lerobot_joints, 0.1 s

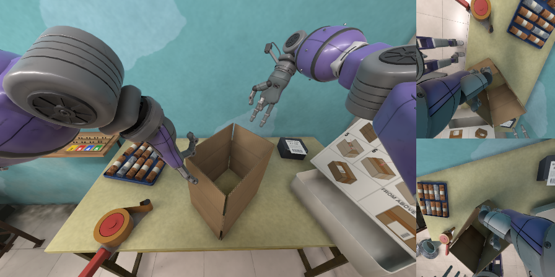R joints 118 35 -113 35 -38 109 -122, 502 -245 386, -51 80 -31, 26 -19 -95, 0, tips 54 91 68, 27 144 97, 5 33 83, -17 145 97. L joints 99 35 -66 134 81 -81 -134, 364 -42 385, 56 -78 -28, 19 -21 96, 0, tips 55 -91 68, 27 -143 97, 6 -33 83, -18 -145 97. Torso joints 527. Base. Camera 104 -16 577, 78 -15 -60, -18 -98 0
{"right_j1.pos": 118.0, "right_j2.pos": 35.2, "right_j3.pos": -113.5, "right_j4.pos": 35.1, "right_j5.pos": -38.2, "right_j6.pos": 109.4, "right_j7.pos": -122.1, "right_grip.pos": 0, "right_thumb_x.pos": 54.4, "right_thumb_y.pos": 91.3, "right_thumb_z.pos": 67.8, "right_index_x.pos": 26.8, "right_index_y.pos": 143.7, "right_index_z.pos": 97.0, "right_middle_x.pos": 5.4, "right_middle_y.pos": 33.1, "right_middle_z.pos": 82.7, "right_ring_x.pos": -17.3, "right_ring_y.pos": 144.9, "right_ring_z.pos": 97.3, "left_j1.pos": 99.0, "left_j2.pos": 35.4, "left_j3.pos": -65.6, "left_j4.pos": 133.9, "left_j5.pos": 80.7, "left_j6.pos": -80.5, "left_j7.pos": -134.3, "left_grip.pos": 0, "left_thumb_x.pos": 54.7, "left_thumb_y.pos": -91.4, "left_thumb_z.pos": 67.9, "left_index_x.pos": 26.7, "left_index_y.pos": -143.3, "left_index_z.pos": 97.0, "left_middle_x.pos": 5.9, "left_middle_y.pos": -33.3, "left_middle_z.pos": 82.6, "left_ring_x.pos": -17.5, "left_ring_y.pos": -144.8, "left_ring_z.pos": 97.3, "t1.pos": 526.9, "forward.pos": 0.0, "left.pos": 0.0, "turn_left.pos": 0.0}

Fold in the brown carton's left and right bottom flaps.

{"right_j1.pos": 118.1, "right_j2.pos": 35.2, "right_j3.pos": -113.5, "right_j4.pos": 35.1, "right_j5.pos": -38.2, "right_j6.pos": 109.4, "right_j7.pos": -122.2, "right_grip.pos": 0, "right_thumb_x.pos": 54.5, "right_thumb_y.pos": 91.2, "right_thumb_z.pos": 67.7, "right_index_x.pos": 27.1, "right_index_y.pos": 143.0, "right_index_z.pos": 96.9, "right_middle_x.pos": 5.4, "right_middle_y.pos": 33.2, "right_middle_z.pos": 82.7, "right_ring_x.pos": -17.2, "right_ring_y.pos": 144.9, "right_ring_z.pos": 97.4, "left_j1.pos": 99.0, "left_j2.pos": 35.3, "left_j3.pos": -65.6, "left_j4.pos": 133.9, "left_j5.pos": 80.7, "left_j6.pos": -80.6, "left_j7.pos": -134.0, "left_grip.pos": 0, "left_thumb_x.pos": 54.8, "left_thumb_y.pos": -91.4, "left_thumb_z.pos": 67.8, "left_index_x.pos": 26.7, "left_index_y.pos": -143.4, "left_index_z.pos": 96.9, "left_middle_x.pos": 5.9, "left_middle_y.pos": -33.4, "left_middle_z.pos": 82.6, "left_ring_x.pos": -17.4, "left_ring_y.pos": -144.8, "left_ring_z.pos": 97.3, "t1.pos": 527.0, "forward.pos": -0.1, "left.pos": 0.2, "turn_left.pos": 0.0}
